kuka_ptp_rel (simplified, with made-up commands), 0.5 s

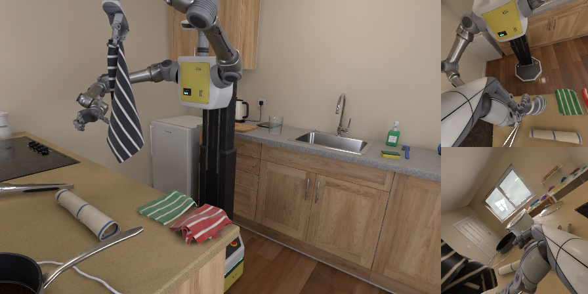R joints 53 61 -64 97 -137 -2 -65, 662 -79 1165, 8 97 -21, 100 -8 0, 91, tips 10 -3 134, 25 104 136, 7 104 135, -12 105 132. L joints 117 42 -75 73 125 -107 -88, 650 100 1477, 43 26 -87, 75 43 50, 0, tips 17 -44 135, 27 -54 136, 7 -55 136, -11 -52 132. Torso joints 890. Base. Camera 1222 1023 1400, -77 -58 -28, -61 79 4

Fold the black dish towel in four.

R: PTP_REL {A1 -0.07, A2 0.06, A3 0.22, A4 0.24, A5 0.04, A6 0.22, A7 -0.07}
L: PTP_REL {A1 0.09, A2 0.10, A3 0.04, A4 0.04, A5 0.06, A6 -0.09, A7 0.02}
